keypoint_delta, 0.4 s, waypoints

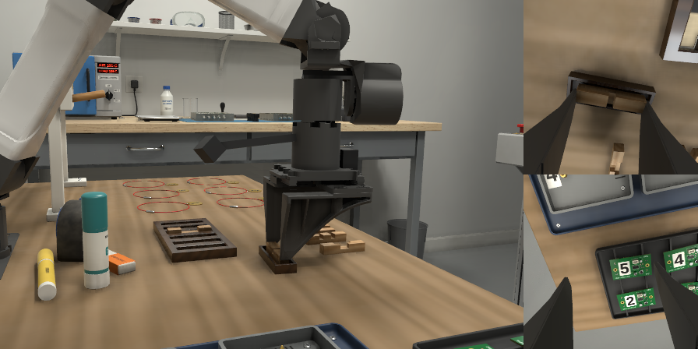R 186 78 131, -5 100 -1, -35 -1 94, 75. L 23 168 569, 0 100 -2, -24 2 97, 59. Camera 993, 0 15 99, 100 -2 0

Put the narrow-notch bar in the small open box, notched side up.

L500501500495500515503500485
